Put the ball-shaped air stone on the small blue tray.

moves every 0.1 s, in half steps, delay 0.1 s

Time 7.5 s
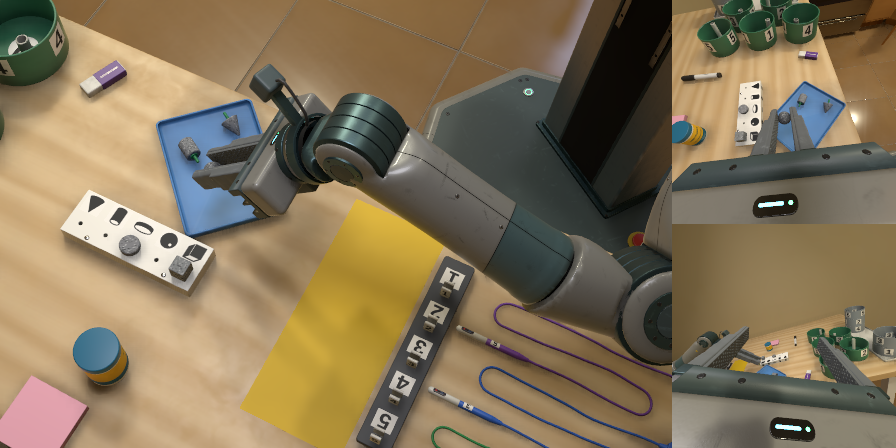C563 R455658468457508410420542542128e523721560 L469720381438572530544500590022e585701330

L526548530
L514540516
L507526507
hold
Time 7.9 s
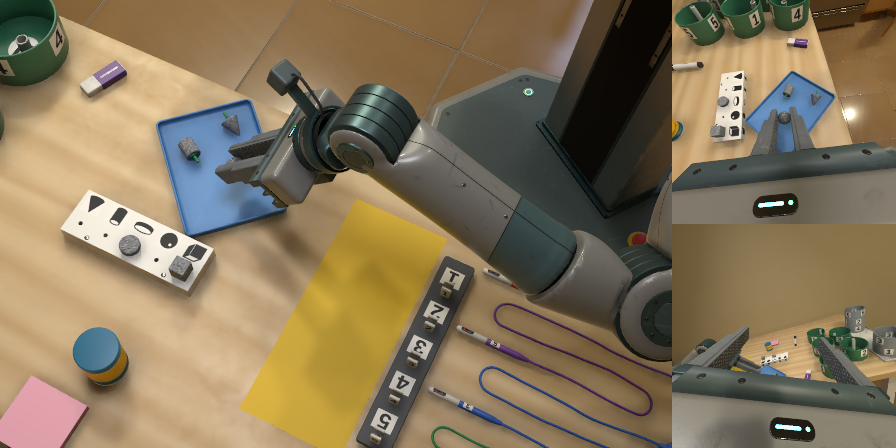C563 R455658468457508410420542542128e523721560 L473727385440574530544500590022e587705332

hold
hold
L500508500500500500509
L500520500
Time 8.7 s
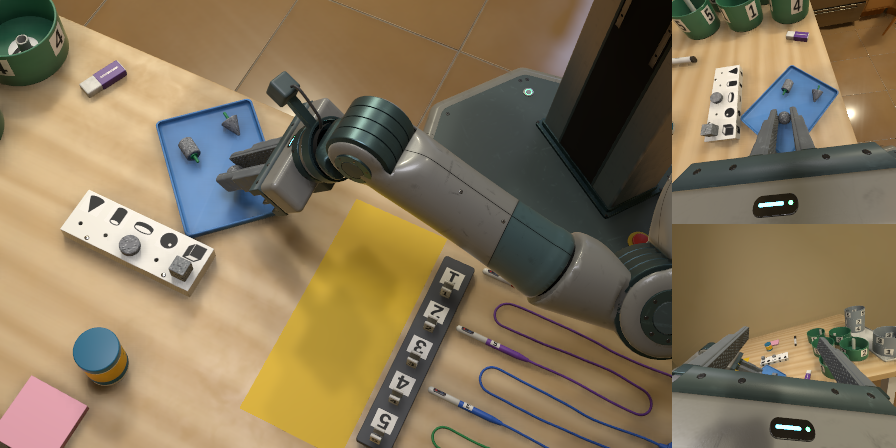C563 R455658468457508410420542542128e523721560 L472732385440574530544500590023e588706333

L491504507
L491502507
L491504507
L491508507
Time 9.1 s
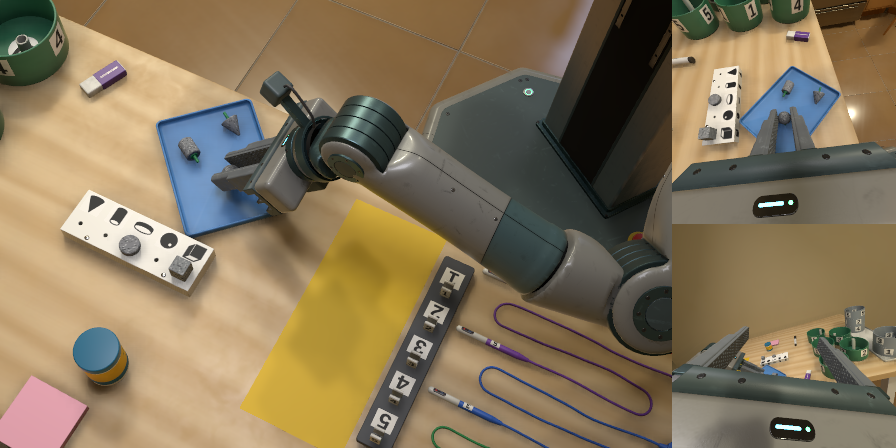C563 R455658468457508410420542542128e523721560 L470733386440574529544500590023e586707335

L491510505
L493510505500500500509
L498508502
hold
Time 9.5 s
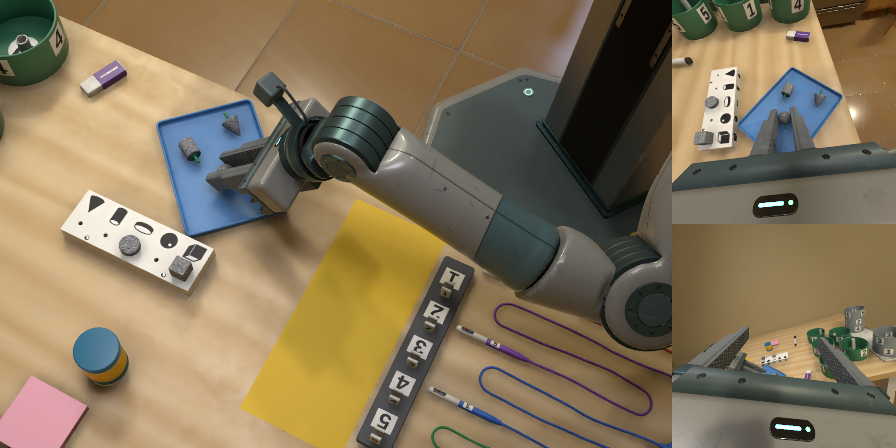C563 R455658468457508410420542542128e523721560 L468735387440574530544500590023e585707336

hold
hold
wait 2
L502498500500500500511
hold
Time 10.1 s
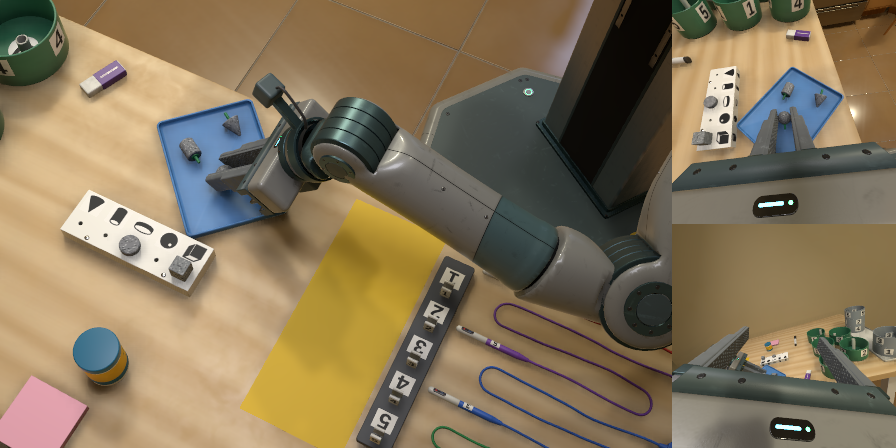C563 R455658468457508410420542542128e523721560 L468735387440574530544500590034e585707336

hold
hold
L502492498
L504482499
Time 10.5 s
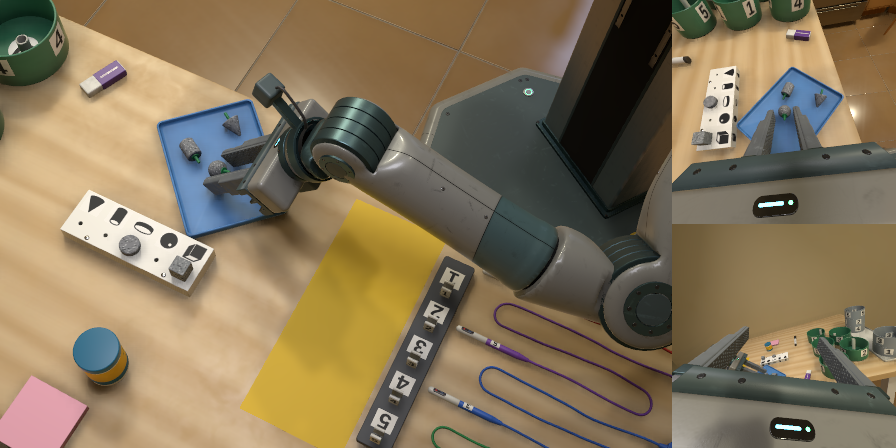C563 R455658468457508410420542542128e523721560 L468735387440574530544500590034e585707336

L508466497
L513452496
L517436492500500500517
L524422489
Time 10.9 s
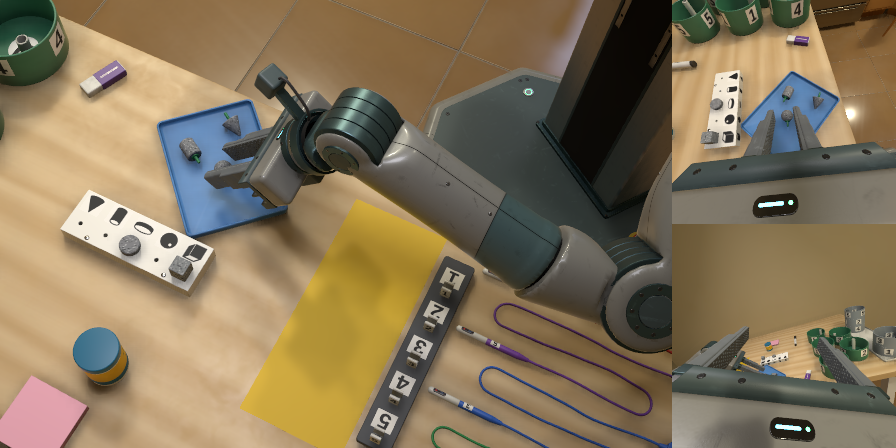C563 R455658468457508410420542542128e523721560 L470728386440574529544500590049e584705334

L530414486500500500540
L534410485500500500539
L532418484500502500540
L528432486500502500538
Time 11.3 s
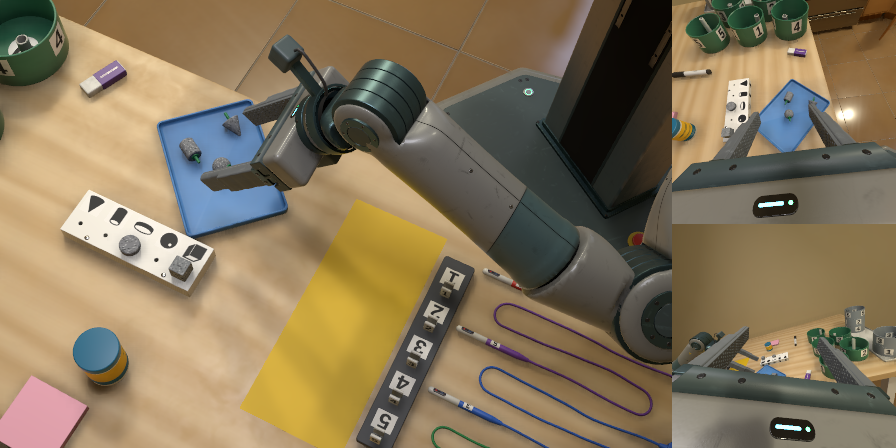C563 R455658468457508410420542542128e523721560 L475713384440574529544500590120e584698329

L519454491
L513474496
hold
hold
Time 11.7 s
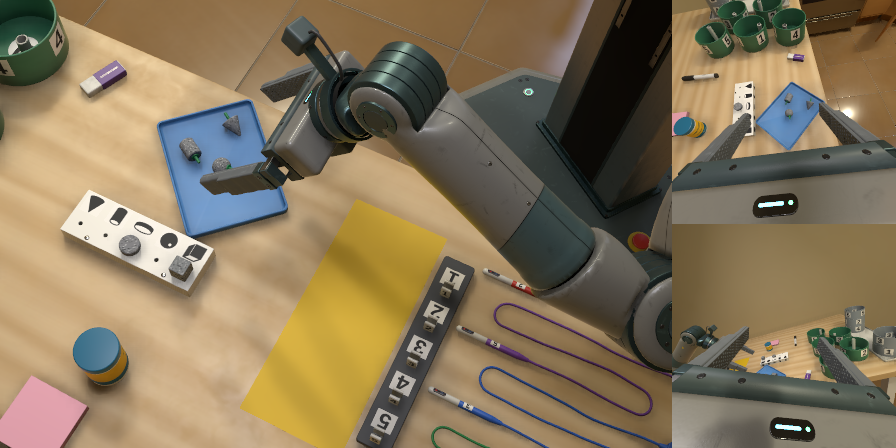C563 R455658468457508410420542542128e523721560 L477707382440574530545500590128e584695326

hold
hold
hold
hold
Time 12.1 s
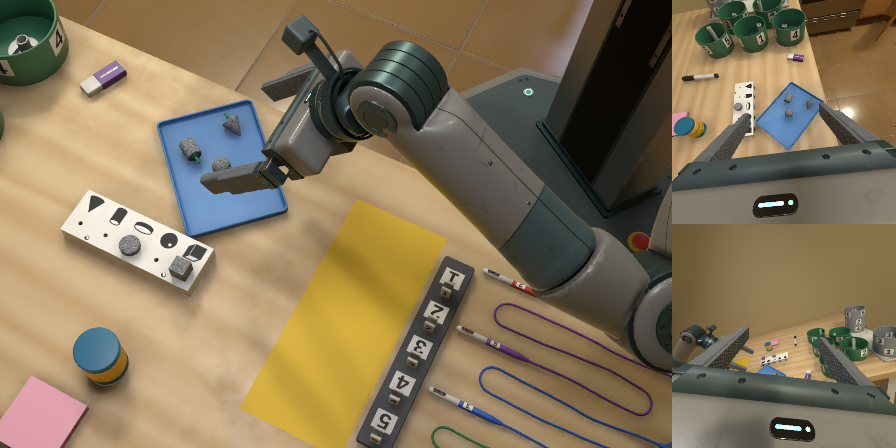C563 R455658468457508410420542542128e523721560 L477707382440574530545500590128e584695326

hold
hold
hold
hold
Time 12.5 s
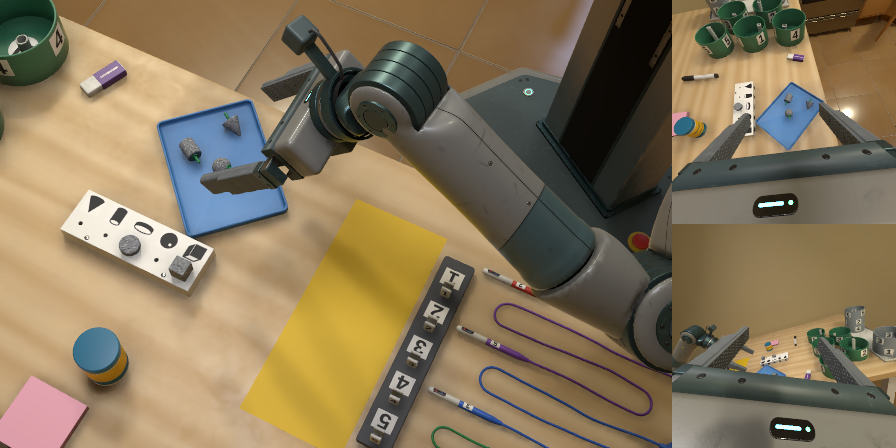C563 R455658468457508410420542542128e523721560 L477707383440574530545500589128e584695326

done
